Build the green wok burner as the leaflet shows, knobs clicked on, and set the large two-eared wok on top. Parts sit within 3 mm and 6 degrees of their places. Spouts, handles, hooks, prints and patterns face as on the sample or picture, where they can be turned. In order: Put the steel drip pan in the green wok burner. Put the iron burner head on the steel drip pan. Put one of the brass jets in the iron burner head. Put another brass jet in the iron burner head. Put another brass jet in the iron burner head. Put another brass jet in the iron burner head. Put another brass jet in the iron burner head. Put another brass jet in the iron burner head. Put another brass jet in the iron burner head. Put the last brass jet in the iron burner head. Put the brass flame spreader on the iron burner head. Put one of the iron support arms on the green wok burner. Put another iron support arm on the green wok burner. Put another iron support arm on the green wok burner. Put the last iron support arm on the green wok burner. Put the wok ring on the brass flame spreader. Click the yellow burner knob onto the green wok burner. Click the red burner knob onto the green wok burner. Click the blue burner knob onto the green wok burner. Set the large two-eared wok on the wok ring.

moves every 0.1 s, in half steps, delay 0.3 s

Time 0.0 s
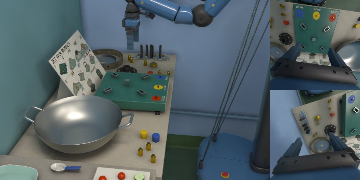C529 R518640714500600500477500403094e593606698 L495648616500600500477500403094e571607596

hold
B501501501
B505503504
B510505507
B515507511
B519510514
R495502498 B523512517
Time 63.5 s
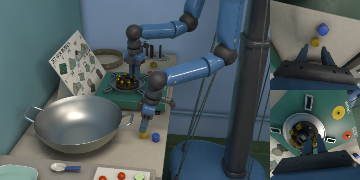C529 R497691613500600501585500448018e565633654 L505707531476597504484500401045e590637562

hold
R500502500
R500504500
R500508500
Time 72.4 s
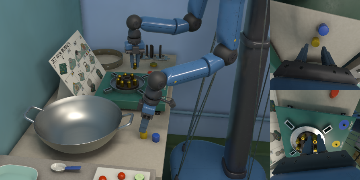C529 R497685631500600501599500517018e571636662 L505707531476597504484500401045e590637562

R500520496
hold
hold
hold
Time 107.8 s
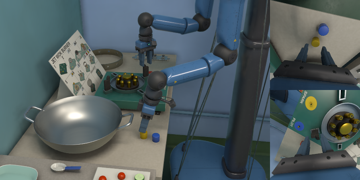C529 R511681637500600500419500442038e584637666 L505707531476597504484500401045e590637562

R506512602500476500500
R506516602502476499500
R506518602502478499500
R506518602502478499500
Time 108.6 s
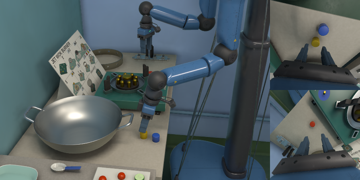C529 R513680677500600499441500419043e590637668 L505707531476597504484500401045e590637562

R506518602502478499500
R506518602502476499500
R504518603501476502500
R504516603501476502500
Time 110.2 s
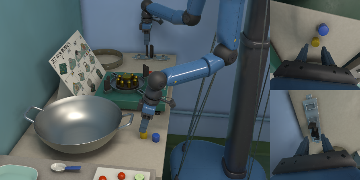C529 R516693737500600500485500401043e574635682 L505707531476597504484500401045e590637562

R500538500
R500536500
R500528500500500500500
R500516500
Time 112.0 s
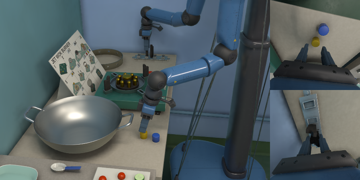C529 R515702737500600500484500401030e573635683 L505707531476597504484500401045e590637562

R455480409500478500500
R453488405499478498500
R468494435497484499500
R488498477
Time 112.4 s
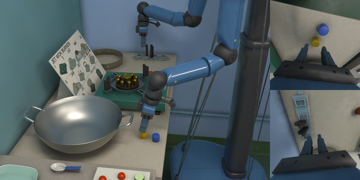C529 R509693724500600501495501400013e574636679 L505707531476597504484500401045e590637562

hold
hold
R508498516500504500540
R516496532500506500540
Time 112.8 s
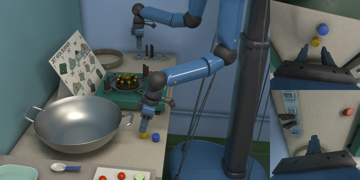C529 R503691712500600500505500400000e574636676 L505707531476597504484500401045e590637562

R528496556500512500540
R537496575500516500540
R542494584500518500529
R540496581500518500500
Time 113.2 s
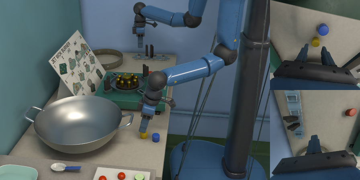C529 R506691718500600500501500400006e574636677 L505707531476597504484500401045e590637562

R528508557500512500500
R515518530502506499500
R505512511
hold
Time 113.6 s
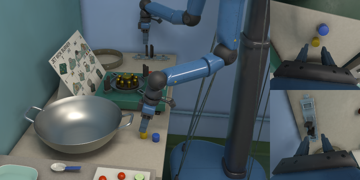C529 R514690735500600499488499401042e573635681 L505707531476597504484500401045e590637562

hold
hold
R499514498
R497528499501502502500
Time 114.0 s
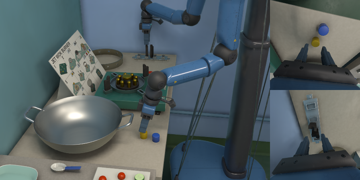C529 R515693738500600500486500401042e573635683 L505707531476597504484500401045e590637562

R499536498
R499540498
R500538500
R500528500
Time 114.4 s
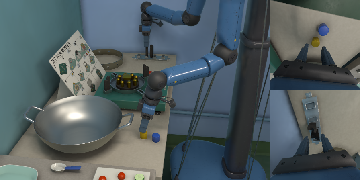C529 R515697737500600500486500401042e573635682 L505707531476597504484500401045e590637562

R500514500
R500504500
hold
R500500500500500500460
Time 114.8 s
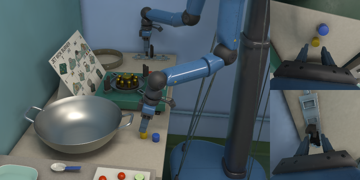C529 R515704737500600500486500401042e573635683 L505707531476597504484500401045e590637562

R500500500500500500460
R500498500500500500460
R500498500500500500465
hold
hold
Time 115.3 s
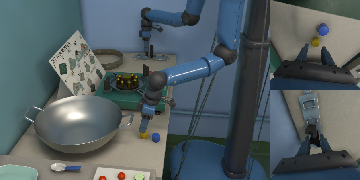C529 R515704737500600500486500401030e573635683 L505707531476597504484500401045e590637562

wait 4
R500496500
R500482500
R497466495500498500500
R488454470500494500500
R474448444500488500500
R464460422500482500500
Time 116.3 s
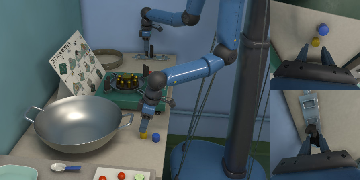C529 R515703737500600500486500401030e573635683 L505707531476597504484500401045e590637562

R457478410500478500500
R455486404497476499500
R452486403498476501500
R452486403498478501500
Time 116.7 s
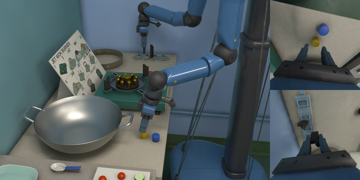C529 R510693726499600501494501400030e574636679 L505707531476597504484500401045e590637562

R453488405498478501500
R453486405500478500500
R452486403500476500500
R452486403498476501500
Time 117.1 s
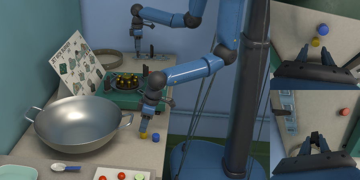C529 R499690705500600500512500401030e574636674 L505707531476597504484500401045e590637562

R452486403498478501500
R455486404498478501500
R453484405500478500500
R453484405500478500500
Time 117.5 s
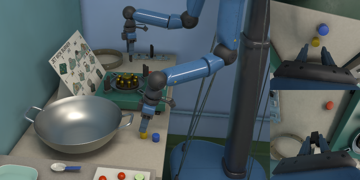C529 R489688683500600500530501405030e568635671 L505707531476597504484500401045e590637562

R453486405498478501500
R455486409498478501500
R460488419500480500500
R474502444500486500500
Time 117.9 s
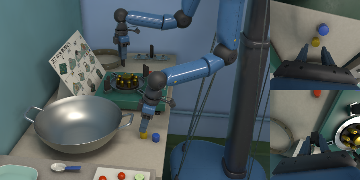C529 R479685662500600501546501411030e558632666 L505707531476597504484500401045e590637562

R487514469498492501500
R495510489
hold
hold
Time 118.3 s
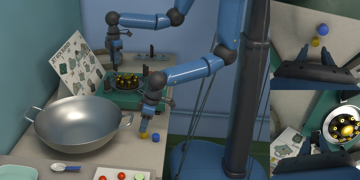C529 R470684644500600501558501419030e549628660 L505707531476597504484500401045e591637562

hold
hold
R500502500500502500500
R500504500
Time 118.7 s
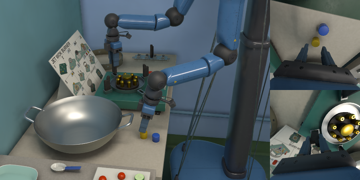C529 R469685643499600500559500419030e548628660 L505707531476597504484500401045e590637562

R500506500
R502508499
R502510499
R503510501
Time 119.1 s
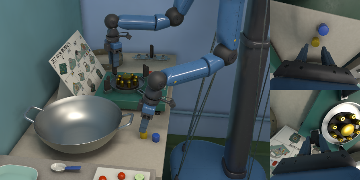C529 R469686643500600500558500419030e548627660 L505707531476597504484500401045e590637562

R501508502
R500508500
R500508500
R500510500
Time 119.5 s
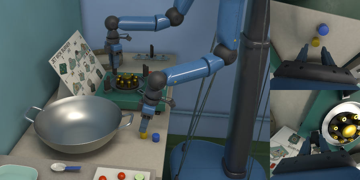C529 R470688643500600500558500419030e548628660 L505707531476597504484500401045e590637562

R500510500
R500506500
hold
hold
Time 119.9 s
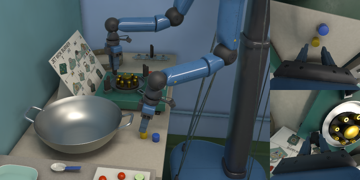C529 R469691643500600500558500419030e548627660 L505707531476597504484500401045e590637562

R502502499500500500510
R502502499500500500508
hold
hold
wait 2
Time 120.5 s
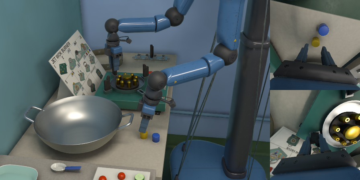C529 R469691643499600500558500419030e548627660 L505707531476597504484500401045e590637562

hold
hold
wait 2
R500492500
R500476500
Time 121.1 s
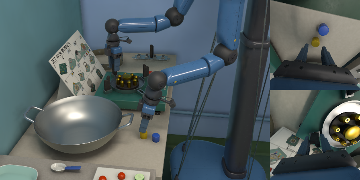C529 R470692643500600500558500419038e548627660 L505707531476597504484500401045e590637562

R501452502500502500500
R502426504
R511426522500516500500
R532458556500544500500
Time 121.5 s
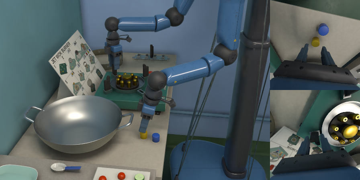C529 R470688643499600500558500419038e548628660 L505707531476597504484500401045e590637562

R548492583501566497487
R553508594499574498500
R554514596500576500500
R555516593502574499500
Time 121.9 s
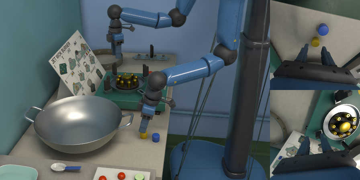C529 R476676654500600500531500405038e554631664 L505707531476597504484500401045e590637562

R554516591502574499500
R552516592500574500500
R552516592500574500500
R555516593502574499500
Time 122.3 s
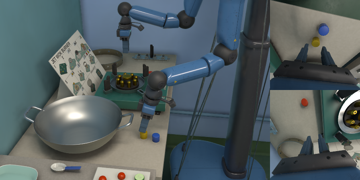C529 R486679672500600500481500402025e564634669 L505707531476597504484500401045e590637562

R555514593502574499500
R552514592500574500500
R552516592500572500500
R552516592502572499500
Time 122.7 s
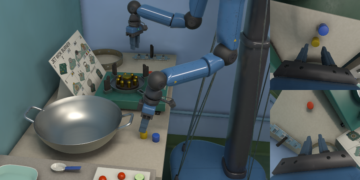C529 R498683693500600500430500428025e574636672 L505707531476597504484500401045e590637562

R552514592502574499500
R553514594502574499500
R552514592502572499500
R550514587502568499500
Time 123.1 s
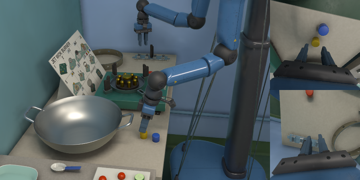C529 R510686714499600500403499478025e578637674 L505707531476597504484500401045e590637562

R539518570499556498500
R521522543500532500500
R509520518502514499500
R502510504
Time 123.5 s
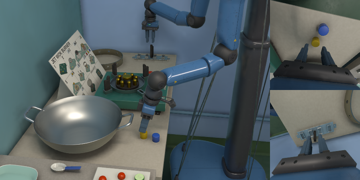C529 R521689733500600500405500531025e579636677 L505707531476597504484500401045e590637562

hold
hold
R500500500
R500504500
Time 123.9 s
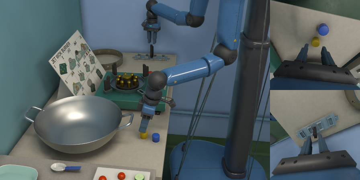C529 R523693737500600500409500541025e578636679 L505707531476597504484500401045e590637562

R500512500
R500522500500502500500
R500530500
R500530500
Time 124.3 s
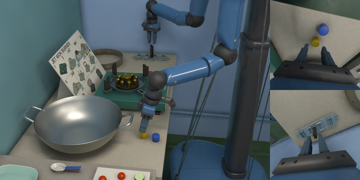C529 R523694737500600500409500541025e578636679 L505707531476597504484500401045e590637562

R500526500
R500518500
hold
hold
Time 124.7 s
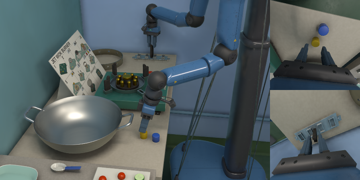C529 R523700737500600500409500542025e578636679 L505707531476597504484500401045e590637562

hold
R500500500500500500475
hold
hold
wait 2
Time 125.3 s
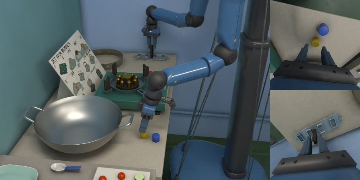C529 R523702737500600500409500542025e578636680 L505707531476597504484500401045e590637562

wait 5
R500492500
R500476500
R500454491501492502500
R502434472500476500500
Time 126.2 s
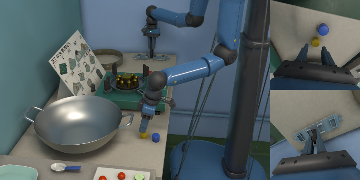C529 R523702737500600500409500542015e578636680 L505707531476597504484500401045e590637562

R503438447500458500500
R501460426500440500500
R503482411499428498500
R504490409499424498500
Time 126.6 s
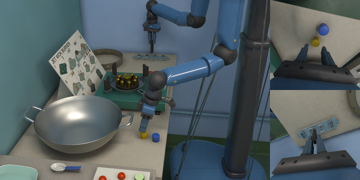C529 R523691733500600500405500530015e579637677 L505707531476597504484500401045e590637562

R503492411498426501500
R503492411498426501500
R502492410500426500500
R502492410500426500500
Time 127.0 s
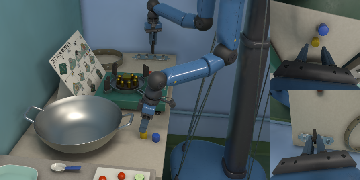C529 R524686714500600501403500476015e588637669 L505707531476597504484500401045e591637562

R502492410498424501500
R502490410497424499500
R502490410499426498500
R500492411498426501500
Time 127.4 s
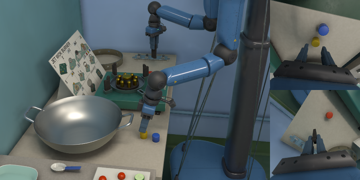C529 R525685694500600501432500427015e597637664 L505707531476597504484500401045e590637562

R500494411498426501500
R502492410498426501500
R502490410499424498500
R501492408499424498500
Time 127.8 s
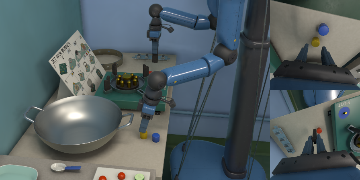C529 R525683674500600500484500401015e604636666 L505707531476597504484500401045e590637562

R499492409498426501500
R499492409498426501500
R498492410499426498500
R491490411499424498500
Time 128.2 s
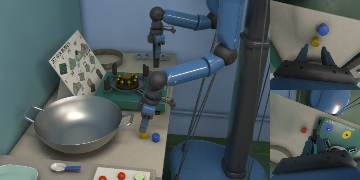C529 R526681654500600501541501409015e603636671 L505707531476597504484500401045e590637562

R481490411498424501500
R472492411498426501500
R466492414499426498500
R460490415499426498500
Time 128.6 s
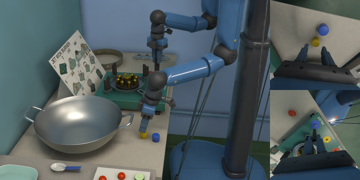C529 R525680634500600500584500446015e595637671 L505707531476597504484500401045e590637562

R454490416498426501500
R449490416498426501500
R449492420498428501500
R450500426498432501500
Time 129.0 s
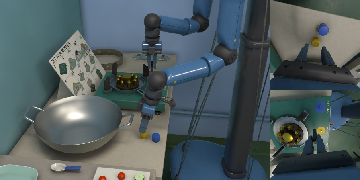C529 R517678615501600500600499501015e581637663 L505707531476597504484500401045e591637562

R461512444500446500500
R481524471500472500500
R496526491499492503500
R500514500
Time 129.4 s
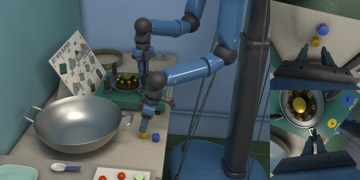C529 R506678598501600500585499552015e567633650 L505707531476597504484500401045e591637562

R501500502500500500500
R501498502
hold
hold
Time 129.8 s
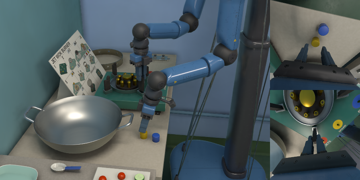C529 R504682595500600500581500559015e564632647 L505707531476597504484500401045e590637562

R498502501498500501500
R499506503
R501508502
R501508502
